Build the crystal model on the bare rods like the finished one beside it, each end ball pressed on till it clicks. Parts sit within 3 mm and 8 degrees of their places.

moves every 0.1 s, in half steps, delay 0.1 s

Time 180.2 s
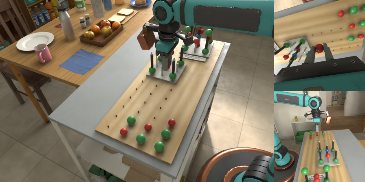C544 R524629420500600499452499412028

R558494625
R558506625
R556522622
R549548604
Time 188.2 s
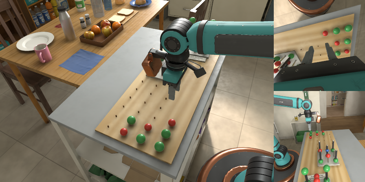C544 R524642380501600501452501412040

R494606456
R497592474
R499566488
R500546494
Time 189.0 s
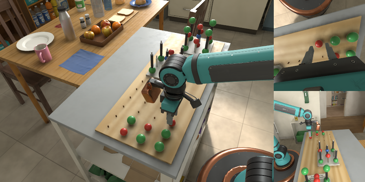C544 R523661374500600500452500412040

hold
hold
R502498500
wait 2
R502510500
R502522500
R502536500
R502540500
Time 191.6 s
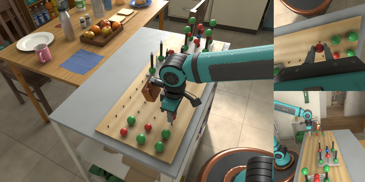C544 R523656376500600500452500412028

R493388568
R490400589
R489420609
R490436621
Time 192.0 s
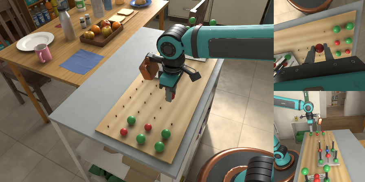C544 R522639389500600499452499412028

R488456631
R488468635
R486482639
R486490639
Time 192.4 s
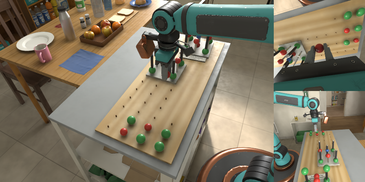C544 R520632411500600499452499412028

R486496639
R486498639
R486500641
R486500641
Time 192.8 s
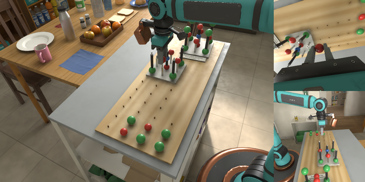C544 R518632434500600499452499412028

R486500639
R486504635
R489524619
R490546597
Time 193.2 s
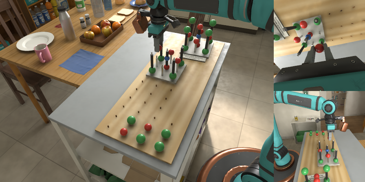C544 R516633457500600499452499412028

R495562564
R498564536
R499554514
R500538502
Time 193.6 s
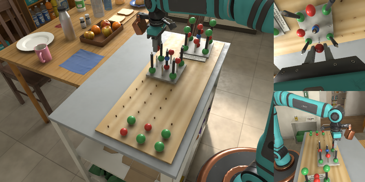C544 R515644466500600500452500412028

R500522498
hold
hold
hold
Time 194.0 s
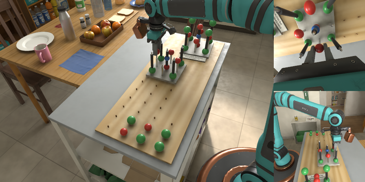C544 R515647466500600500452500412028

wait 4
R500496496
hold
hold
hold
R502508498
R502520498
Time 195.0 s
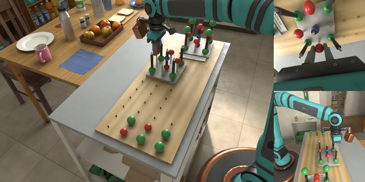C544 R515647466500600500452500412028

R502528498
R502526498
R502516498
hold
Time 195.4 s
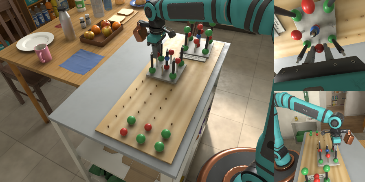C544 R515651466500600500452500412028

hold
hold
hold
R502498498500500500510
hold
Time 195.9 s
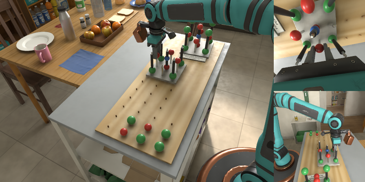C544 R515652466500600500452500412030

hold
R500496498
R500490498
R500482498
R500472496
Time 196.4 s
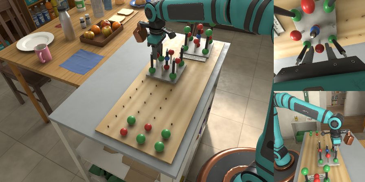C544 R515651466500600500452500412038

R500464496
R500462496
R500470498
R500480498
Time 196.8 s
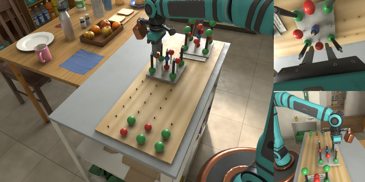C544 R515646466500600500452500412038

hold
hold
hold
R502496498502500500462
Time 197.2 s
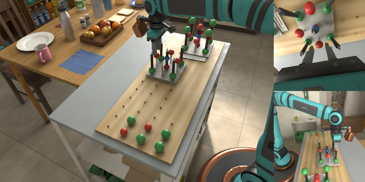C544 R515645466500600500452500412038

hold
hold
R500496498500500500500
hold
hold
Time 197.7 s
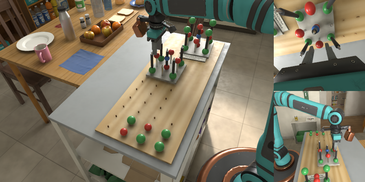C544 R515645466500600500452500412023

hold
R502498496
R502504496
R502512498
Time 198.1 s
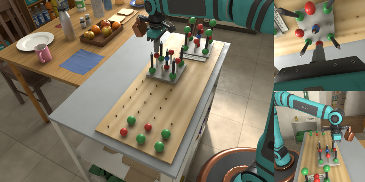C544 R515645466500600500452500412000

R500520498
R500526498
R500528498
R500534498
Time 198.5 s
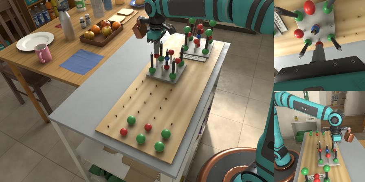C544 R515647466500600500452500412000

R500534498
hold
hold
R500518498
R500498498
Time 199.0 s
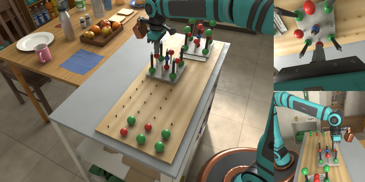C544 R515647466500600501452501412000

R500464494
R499426488
R499392468
R495382444500500502540
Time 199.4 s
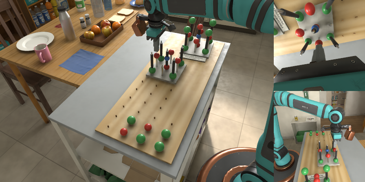C544 R514638464500600500452500412000

R490400414
R487424392500500500500
R484452375
R482474367
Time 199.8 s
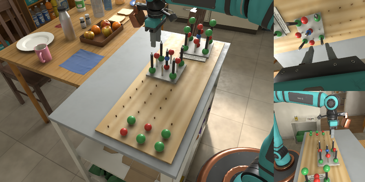C544 R512624449500600500452500412040

R482492361
R482500361
R482506361
R482510363
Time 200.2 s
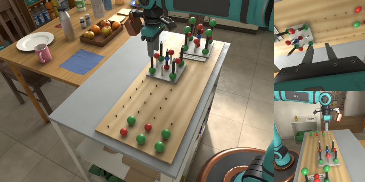C544 R508624426500600501452501412040

R482514363
R484520363
R484528365
R484536367
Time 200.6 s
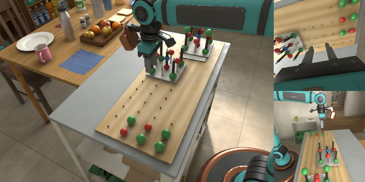C544 R505627404500600501452501412040

R482546371
R482556375
R485572385
R487586398
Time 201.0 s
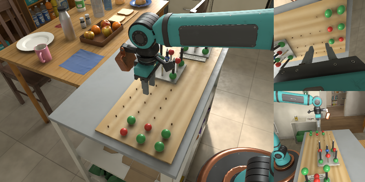C544 R501636383500600501452501412040

R490598418
R493602438
R496594460
R499580476
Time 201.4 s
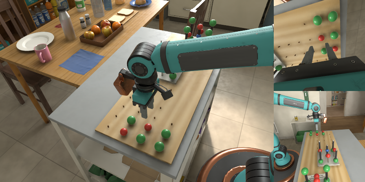C544 R500652371500600501452501412040

R501558488
R502540496
R502522498
hold
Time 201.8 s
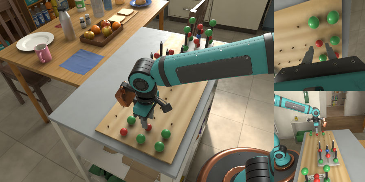C544 R500661370500600500452500412040

hold
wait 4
R502498502
hold
hold
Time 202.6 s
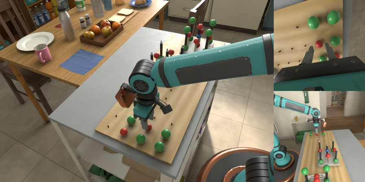C544 R500661370500600500452500412040

hold
R500510500
R500522500
R500534500
R502538500
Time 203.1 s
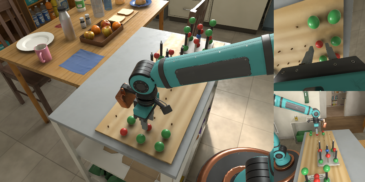C544 R499664370500600500452500412040

R502532500
R502524500
hold
hold
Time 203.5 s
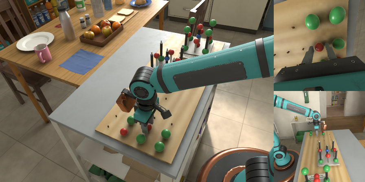C544 R499669370500600500452500412040

R502500500
R502498500500500500478
hold
hold
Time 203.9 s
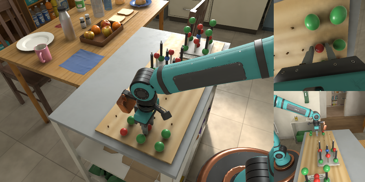C544 R500670370500600500452500412028

hold
R502496498
R502482498
R502464500
R502436506
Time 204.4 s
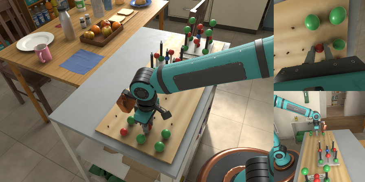C544 R500667370500600500452500412028

R507416518
R512406543
R519408571
R525424597
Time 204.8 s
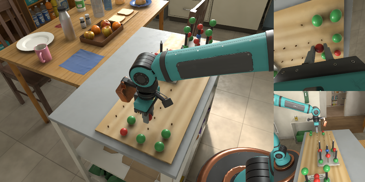C544 R501654376500600500452500412028

R529440613
R534460623
R534474629
R536486630
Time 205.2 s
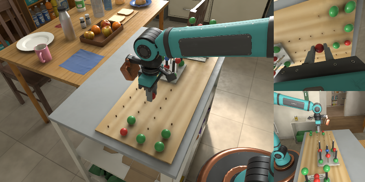C544 R506645395500600499452499412028

R534492633
R536496632
R534498633
R534500631
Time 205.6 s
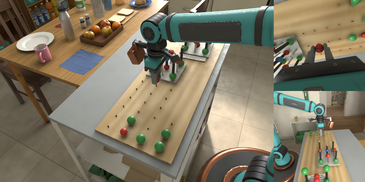C544 R512644417500600499452499412028

R534500629
R532502621
R529502609
R524504589
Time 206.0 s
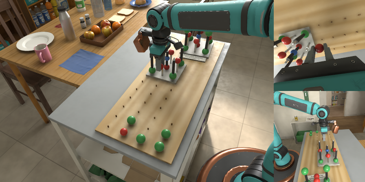C544 R518645437500600499452499412028

R519504569
R512506545
R507508524
hold
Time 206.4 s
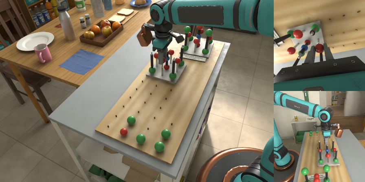C544 R520646447500600500452500412028

hold
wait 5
R500498496
hold
hold
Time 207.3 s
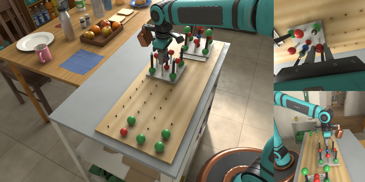C544 R520647447500600500452500412028

hold
R502508498
R502520498
R502528498
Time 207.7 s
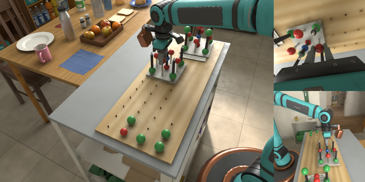C544 R520648447500600500452500412028

R500526500
hold
R502506498
hold
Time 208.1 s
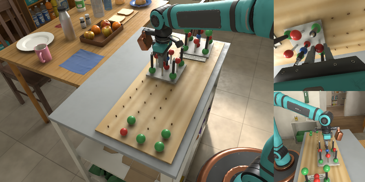C544 R520652447500600500452500412028

hold
hold
R500498498500500500510
hold
hold
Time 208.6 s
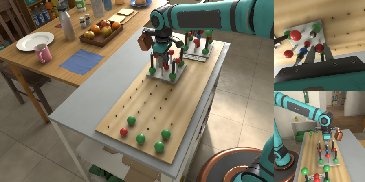C544 R520652447500600500452500412038

hold
R502496498
R502488498
R502476498
R500466498
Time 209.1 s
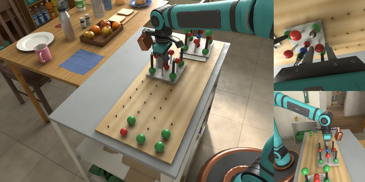C544 R520651447500600500452500412038

R500462498
R500468498
R500474498
hold
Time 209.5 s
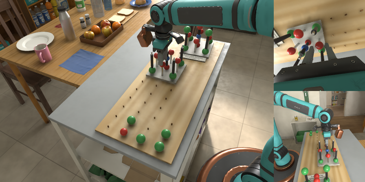C544 R520646447500600500452500412038

hold
R502496498
R502498498500500500462
hold
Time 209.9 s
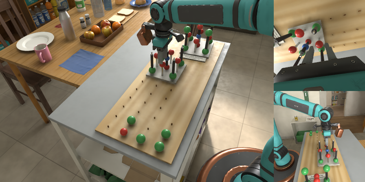C544 R520645447500600500452500412038

hold
hold
hold
R500506498
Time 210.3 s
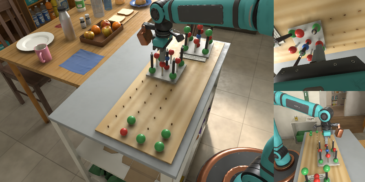C544 R520645447500600500452500412000

R500516498
R500526498
R502528498
R502532498
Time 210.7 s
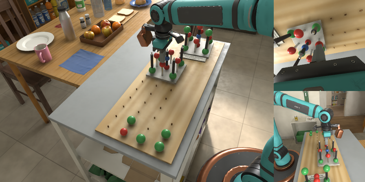C544 R520646447500600500452500412000

R502536498
hold
R502536498
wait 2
R502518498
R500500496
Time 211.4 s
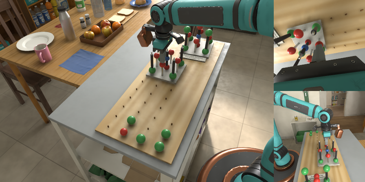C544 R520647447500600501452501412000

R495478488
R489456472500500500540
R473446441
R460450412
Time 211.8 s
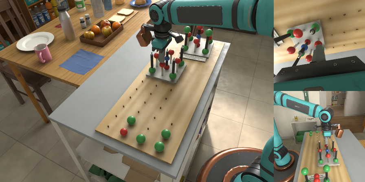C544 R519643445500600500452500412017

R445468388
R438482379
R436492375
R436498373
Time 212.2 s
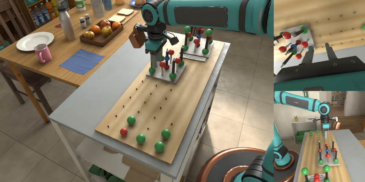C544 R509638428500600501452501412040

R436502373
R436504373
R436508375
R436512375
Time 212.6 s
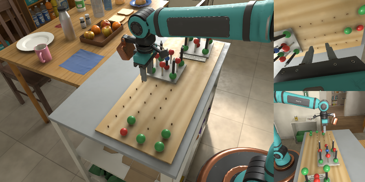C544 R498639407500600501452501412040

R436518375
R436522375
R438530379
R441540383
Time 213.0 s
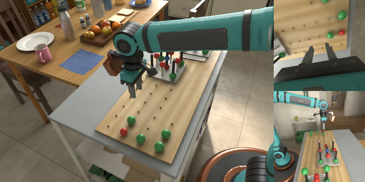C544 R487642387500600501452501412040

R445556392
R454566408
R467572431
R478568457
